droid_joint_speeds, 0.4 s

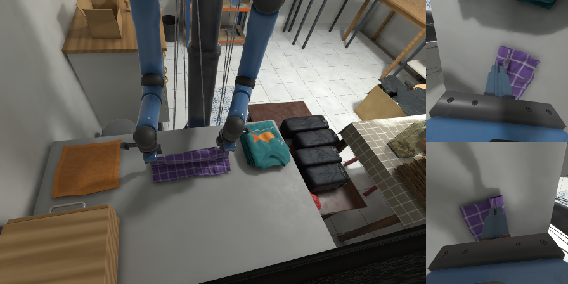R joints -8 10 91 -2 -113 -98, 447 -170 84, -20 -6 -98, -94 -27 21, 3. L joints -11 -4 107 6 -114 -61, 357 140 84, -20 -6 -98, 94 28 -21, 2. Torso joints 747. Base. Camera 921 42 900, -59 5 -81, -6 99 10

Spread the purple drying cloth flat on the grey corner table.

[0.07, -0.44, 0.57, 0.01, 0.04, -0.07, 0.96, -0.30, -0.38, 0.39, -0.04, 0.15, 0.28, 0.97, 0.000, 0.000, 0.000, 0.000]
